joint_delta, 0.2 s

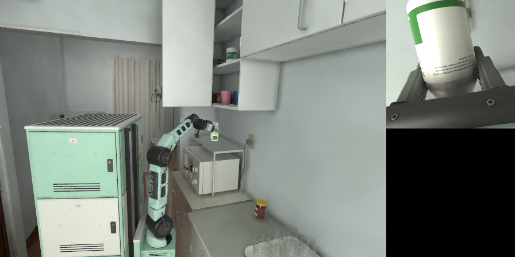R joints -34 -4 17 72 -30 50 31, 595 220 613, 83 41 -37, -44 90 1, 53. Torso joints 732. Camera 317 -1113 860, 8 98 -17, 100 -8 2

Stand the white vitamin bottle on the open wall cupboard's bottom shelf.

R491497492508497495505495 T525
